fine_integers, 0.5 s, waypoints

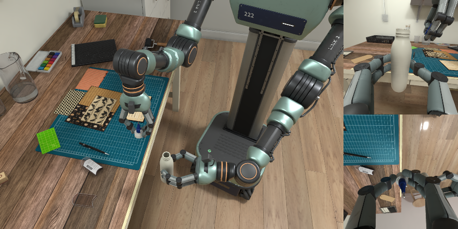R 638 -223 171, 14 9 -99, -36 93 4, 15, tips 0 -17 144, 12 11 145, -12 20 147. L 683 -91 121, 37 -93 -7, -93 -37 0, 32, tips 0 24 145, 12 -25 146, -12 -25 146. Camera 1040 124 833, -58 -33 -75, -49 87 0
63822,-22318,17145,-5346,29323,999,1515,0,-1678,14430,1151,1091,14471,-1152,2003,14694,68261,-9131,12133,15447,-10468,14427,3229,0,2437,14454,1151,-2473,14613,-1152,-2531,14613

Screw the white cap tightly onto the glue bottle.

66437,-16214,22318,-12865,25880,1060,23,0,422,13430,1151,292,14171,-1151,-432,13671,68256,-9123,12163,15442,-10464,14431,1778,0,-862,12853,1152,307,13530,-1152,344,13528
